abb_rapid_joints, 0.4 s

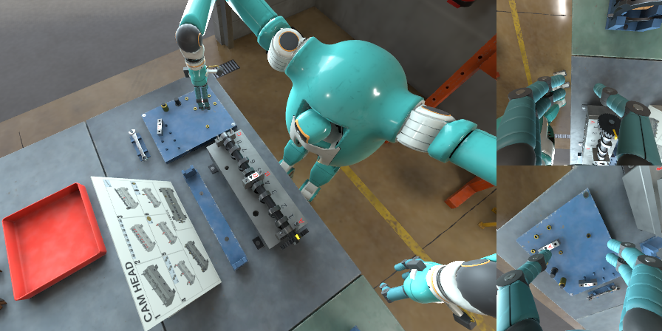R joints 90 119 -71 131 112 -85 -14, 283 -401 160, -1 1 -100, 69 73 0, 84, tips 0 -51 145, 12 50 147, -12 49 147. L joints 132 100 -107 109 -67 94 17, 384 391 228, -1 1 -100, 97 -26 -1, 42, tips 0 31 145, 12 -29 146, -12 -29 147. Torso joints 471. Base. Camera 597 123 822, -29 -29 -91, -68 73 -1
T_ROB_R: MoveAbsJ [89.6,119.3,-71.3,131.1,111.6,-85.2,-13.9], vmax, fine, tool0;
T_ROB_R: g_MoveTo 83.6;
T_ROB_R: Set_thumb [0.0,-51.2,145.2];
T_ROB_R: Set_index [11.5,49.6,146.8];
T_ROB_R: Set_middle [-11.5,49.5,146.9];
T_ROB_L: MoveAbsJ [132.4,99.5,-107.1,108.8,-67.2,94.1,17.0], vmax, fine, tool0;
T_ROB_L: g_MoveTo 42.3;
T_ROB_L: Set_thumb [0.0,30.6,145.2];
T_ROB_L: Set_index [11.5,-29.0,146.4];
T_ROB_L: Set_middle [-11.5,-28.6,146.6];
Set_torso [470.9];
Set_base [0.0,0.0,0.0];

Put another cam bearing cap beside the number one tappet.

T_ROB_R: MoveAbsJ [87.6,128.7,-86.9,126.4,105.4,-74.7,-49.0], vmax, fine, tool0;
T_ROB_R: g_MoveTo 83.9;
T_ROB_R: Set_thumb [0.0,-51.6,145.3];
T_ROB_R: Set_index [11.5,50.4,146.8];
T_ROB_R: Set_middle [-11.5,49.8,146.9];
T_ROB_L: MoveAbsJ [132.3,99.4,-107.2,108.7,-67.2,94.0,17.0], vmax, fine, tool0;
T_ROB_L: g_MoveTo 42.5;
T_ROB_L: Set_thumb [0.0,29.9,145.7];
T_ROB_L: Set_index [11.5,-29.1,146.4];
T_ROB_L: Set_middle [-11.5,-28.5,146.5];
